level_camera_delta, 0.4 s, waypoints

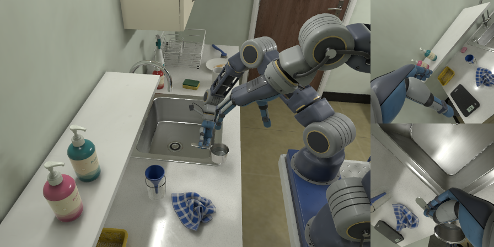R 64 861 879, -28 18 -94, 5 98 18, 0, tips 13 34 103, 17 43 105, 2 43 105, -11 44 102. L 121 381 462, 0 100 0, 99 0 -13, 81, tips 13 10 103, 18 -89 104, 3 -89 105, -11 -90 102. Camera 966, 0 64 77, 100 0 0

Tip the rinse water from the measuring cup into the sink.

R472501595508526506500t505533479i498479488m502487492r501495498 L500500500
